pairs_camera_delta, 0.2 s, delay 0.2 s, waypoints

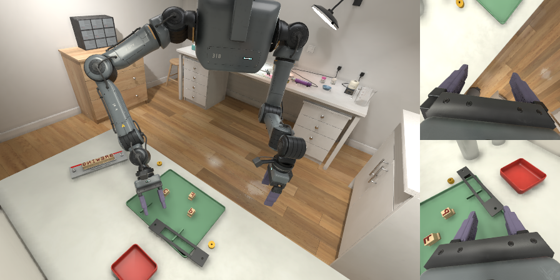R -211 264 784, 31 95 -10, -87 23 -44, 58. L 213 191 758, -21 81 55, 13 -53 84, 94. Base. Camera 1580, 10 -77 -63

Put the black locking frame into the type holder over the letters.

R: position x=+68 y=+50 z=-51 rotation rx=+1.6 ry=-15.7 rz=-13.5 | L: position x=+0 y=+0 z=+0 rotation rx=+0.0 ry=+0.0 rz=+0.0 | base forward=+0 left=-1 turn_left=+0.0
